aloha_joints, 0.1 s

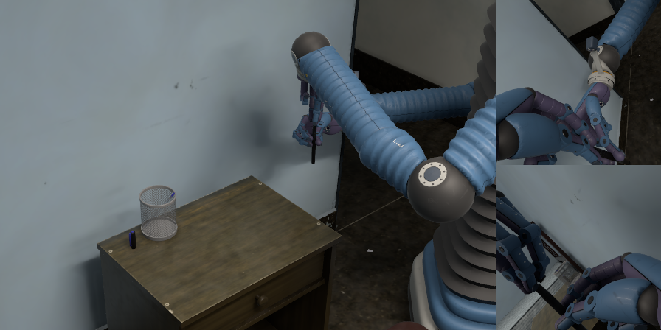R joints 0 14 -18 101 101 -29 1, 589 -9 583, 9 100 1, 100 -9 0, 6, tips 15 32 144, 25 53 142, 6 52 142, -10 36 58. L joints 53 33 -63 109 73 -69 -29, 593 0 652, -2 3 -100, 2 100 3, 2, tips 16 -35 144, 23 -53 142, 6 -52 142, -8 -32 71. Torso joints 272. Camera 628 1658 1560, 6 -84 -54, -100 -9 2
[0.919, 0.578, -1.102, 1.896, 1.280, -1.207, -0.500, 0.02, 0.016, -0.035, 0.144, 0.023, -0.053, 0.142, 0.006, -0.052, 0.142, -0.008, -0.032, 0.071, 0.005, 0.248, -0.307, 1.764, 1.766, -0.498, 0.016, 0.05, 0.015, 0.032, 0.144, 0.025, 0.053, 0.142, 0.006, 0.052, 0.142, -0.010, 0.036, 0.058, 0.272]

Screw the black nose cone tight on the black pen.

[0.969, 0.542, -1.129, 1.805, 1.484, -1.321, -0.857, 0.00, 0.016, -0.038, 0.144, 0.023, -0.052, 0.142, 0.006, -0.052, 0.142, -0.008, -0.032, 0.071, 0.004, 0.249, -0.307, 1.764, 1.766, -0.498, 0.016, 0.00, 0.017, 0.047, 0.143, 0.022, 0.043, 0.139, 0.005, 0.043, 0.137, -0.010, 0.036, 0.058, 0.272]
